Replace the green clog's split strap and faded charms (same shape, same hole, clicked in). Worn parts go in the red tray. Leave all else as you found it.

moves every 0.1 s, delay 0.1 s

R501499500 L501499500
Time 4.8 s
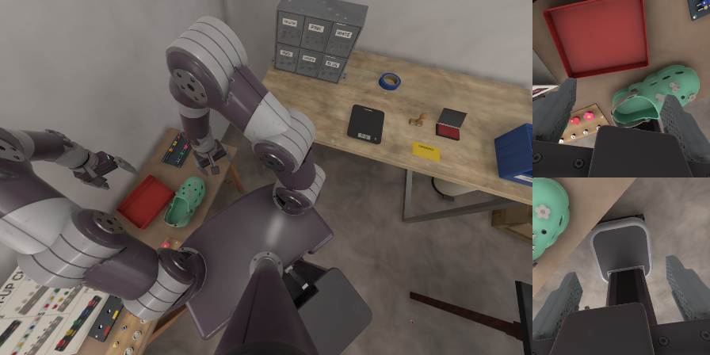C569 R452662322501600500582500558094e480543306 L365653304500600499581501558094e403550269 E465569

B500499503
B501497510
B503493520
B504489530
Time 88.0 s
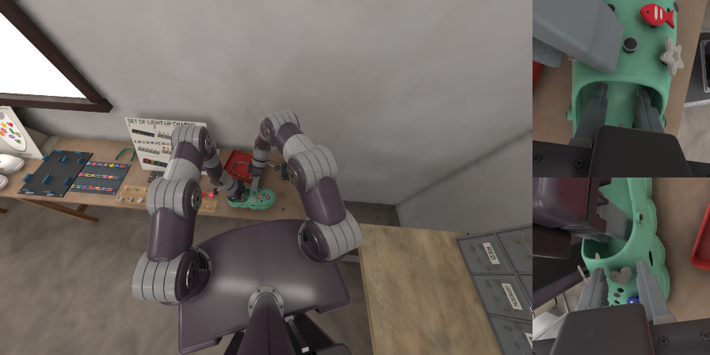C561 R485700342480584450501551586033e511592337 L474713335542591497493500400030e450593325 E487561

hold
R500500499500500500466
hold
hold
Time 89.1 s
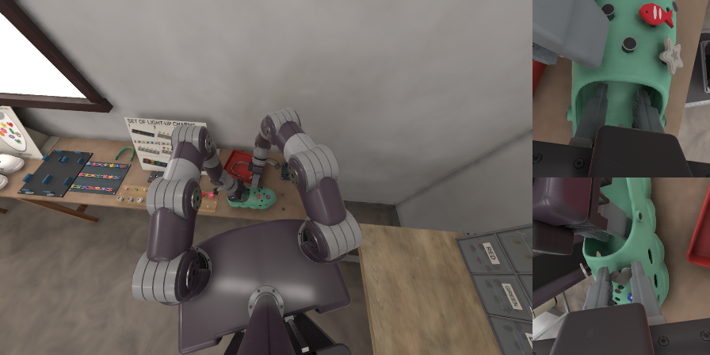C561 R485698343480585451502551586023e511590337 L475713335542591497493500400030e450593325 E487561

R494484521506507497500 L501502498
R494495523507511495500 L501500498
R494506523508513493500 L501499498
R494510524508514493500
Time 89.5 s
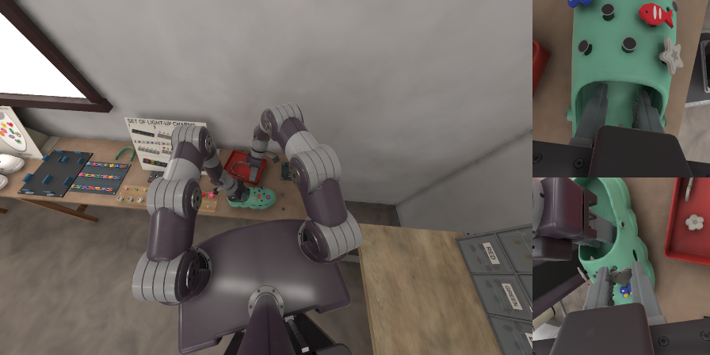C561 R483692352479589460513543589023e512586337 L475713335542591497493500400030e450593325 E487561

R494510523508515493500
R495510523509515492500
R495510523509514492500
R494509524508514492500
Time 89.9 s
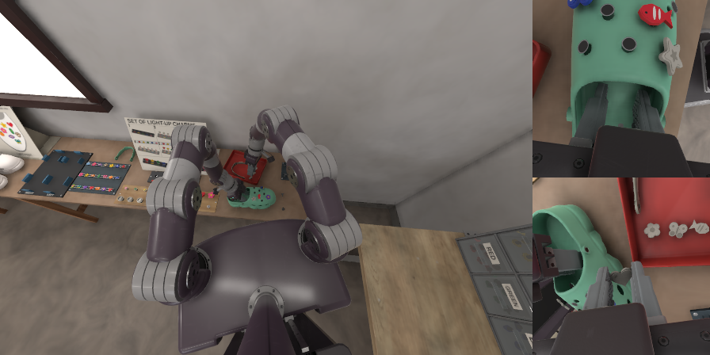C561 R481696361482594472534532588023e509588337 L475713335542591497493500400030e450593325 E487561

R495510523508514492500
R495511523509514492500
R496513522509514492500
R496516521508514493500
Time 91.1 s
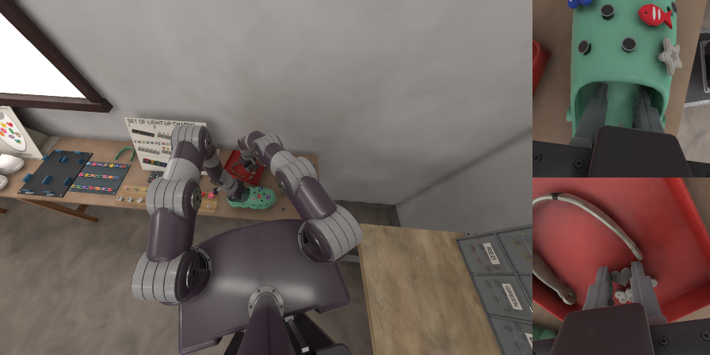C561 R477720382500600500572500569023e501616337 L475713335542591497493500400030e450593325 E487561

R501499499
hold
hold
hold
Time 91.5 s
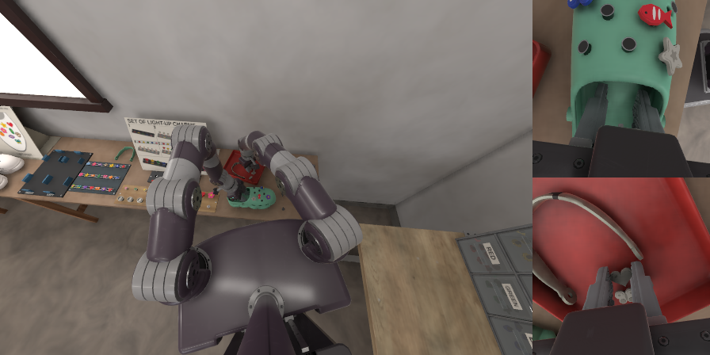C561 R477720382500600500572500569023e501616337 L475713335542591497493500400030e450593325 E487561

R501499499
hold
hold
hold
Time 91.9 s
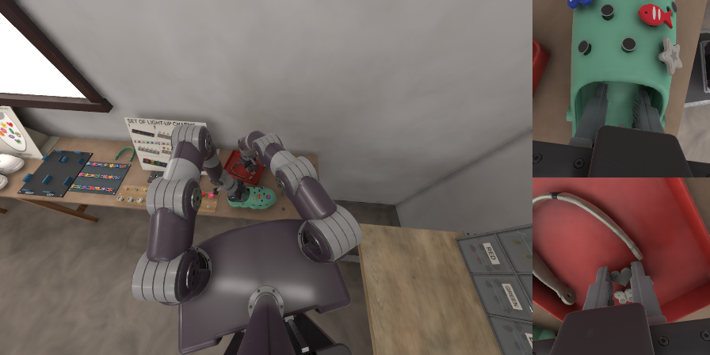C561 R477720382500600500572500569023e502616337 L475713335542591497493500400030e450593325 E487561

R501500498500500500511
hold
R500498499
R500490499
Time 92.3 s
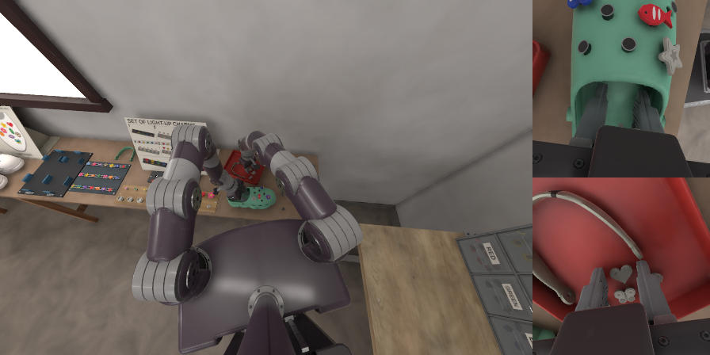C561 R477721382500600500572500569034e502616337 L475713335542591497493500400030e450593325 E487561

R501479499
R511471497500503500500
R524469495500508500500
R538478493500512500500
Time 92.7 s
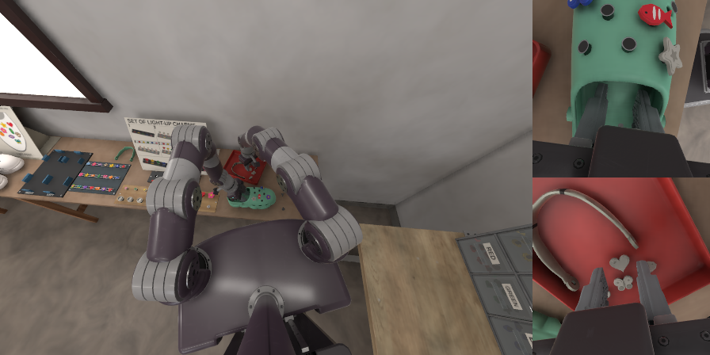C561 R477715382500600500573500569034e502607338 L475713335542591497493500400030e450593325 E487561

R550490491500516500500
R555498491499518500500
R555500490499518500500
R555500490500518499500
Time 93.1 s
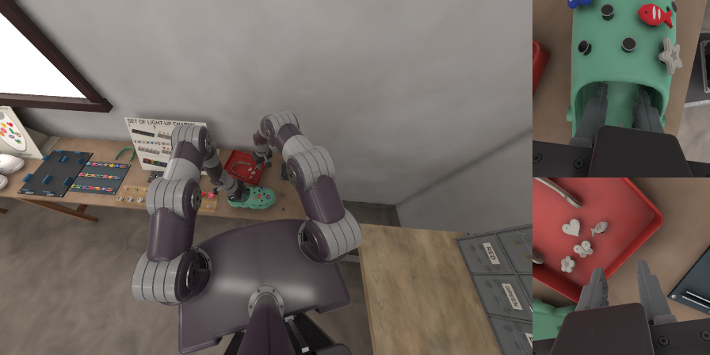C561 R498707379499600500586500550034e513594339 L475713335542591497493500400030e450593325 E487561

R556499490500518499500
R556499490499518499500
R556500490499518499500
R556500490500518499500
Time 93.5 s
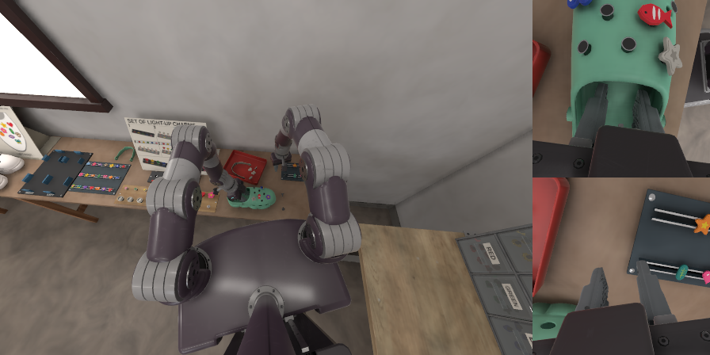C561 R521707375499600500597501526034e527589341 L474713335542591497493500400030e450593325 E487561

R555500490500518499500
R551503490500516499500
R545507491500514499500
R529514494500510499500
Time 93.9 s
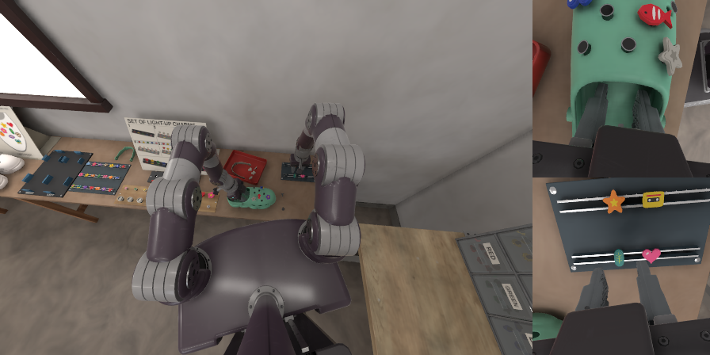C561 R544708371500600500600500500034e543588341 L474713335542591497492500400030e450593325 E487561

R512520497
R503515499
hold
hold
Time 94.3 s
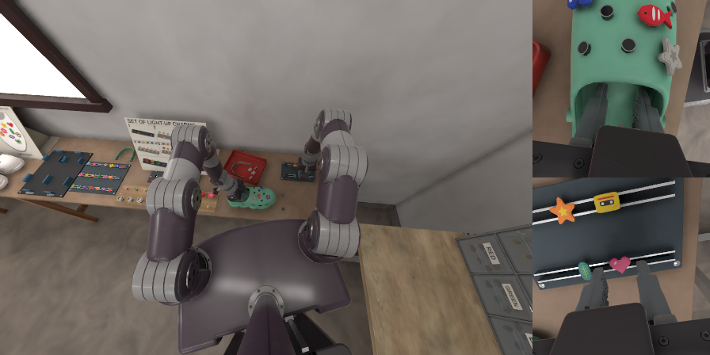C561 R551715370500600500600500491034e548594342 L474713335542591497492500400030e450593325 E487561

hold
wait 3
R499499499
hold
hold
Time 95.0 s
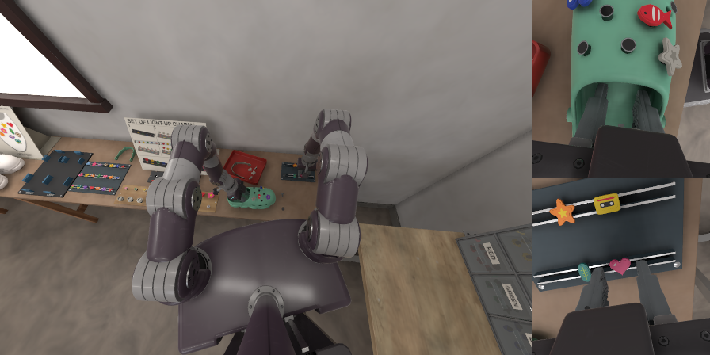C561 R552715370500600500600500491034e548594342 L474713335542591497492500400030e450593325 E487561

R499505499 L500500499
R499511500
R499511500
R499508499
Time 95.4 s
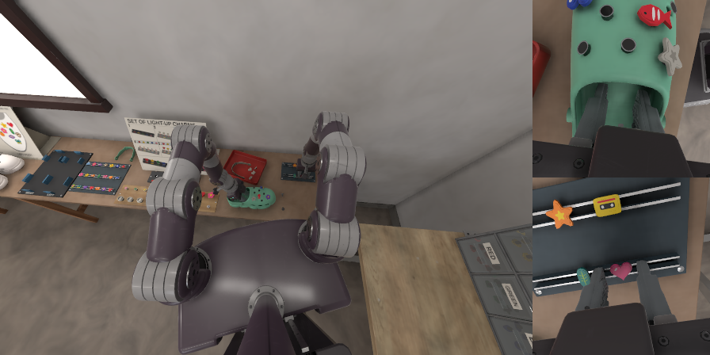C561 R551718370500600500600500491034e548596342 L474713335542591497492500400030e450593325 E487561

hold
R500500499
hold
hold
R500499499
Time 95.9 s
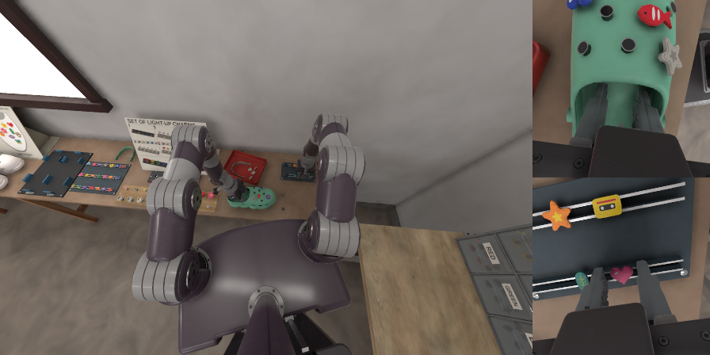C561 R551720370500600500600500491034e548598343 L474713335542591497492500400030e450593325 E487561

R500498499500500500466
hold
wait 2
R499498499
R500490499
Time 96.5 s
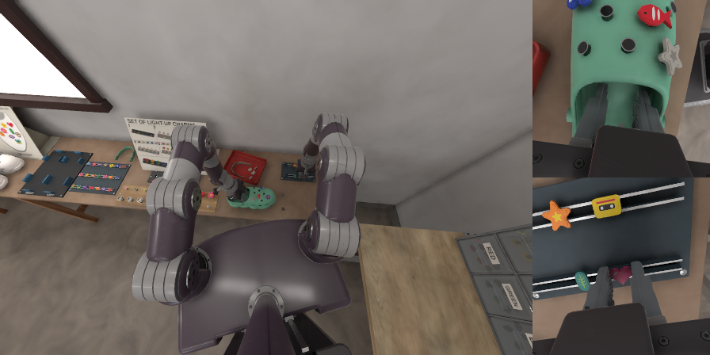C561 R551720370500600500600500491023e548598342 L474713335542591497492500400030e450593325 E487561

R499481499
R493473497499496502500
R486470495498491504500
R481476492498486505500
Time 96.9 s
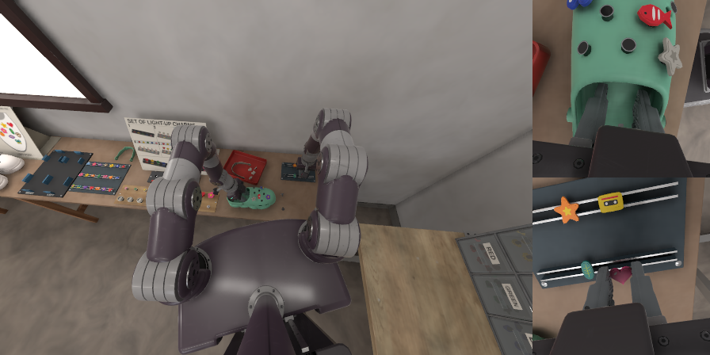C561 R550713370499600500600501494023e547591341 L474713335542591497492500400030e450593325 E487561

R477485490497483507500
R475491490496482507500
R474492490497481507500
R474492490497481508500
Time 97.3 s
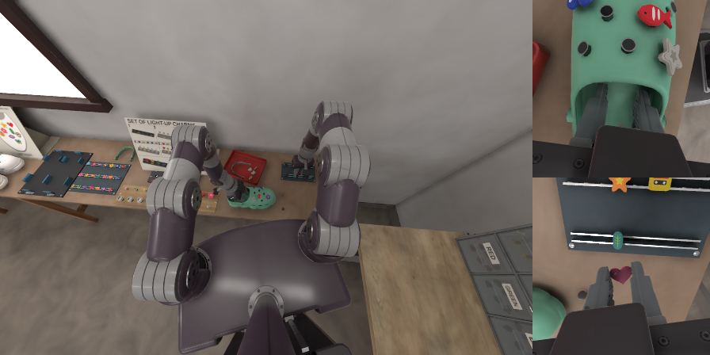C561 R541705366491599495598510517023e544585340 L474713335542591497492500400030e450593325 E487561

R475491490497482508500
R475491489497482507500
R475492489497481507500
R475492489497481507500
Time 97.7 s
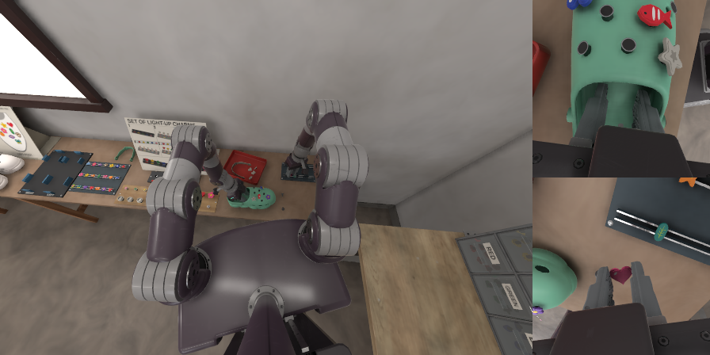C561 R530702362483598487588521542023e540583339 L474713335542591497492500400030e450593325 E487561

R475491489497482508500
R476491489497482508500
R476491489497482507500
R476491490497482507500
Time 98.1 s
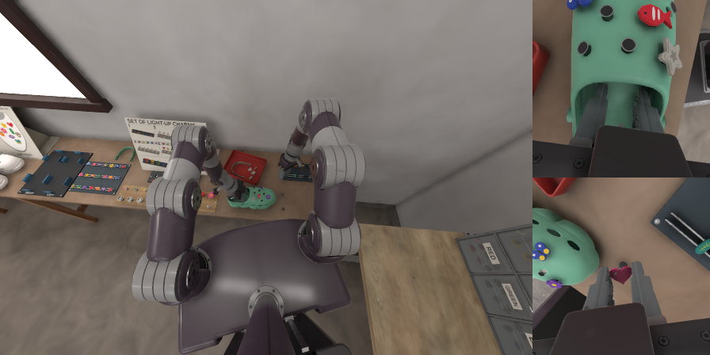C561 R521699358478595479573530561023e535582338 L474713335542591497492500400030e450593325 E487561

R476492490496482507500
R477492489496482507500
R477491488497482507500
R477491489498482507500
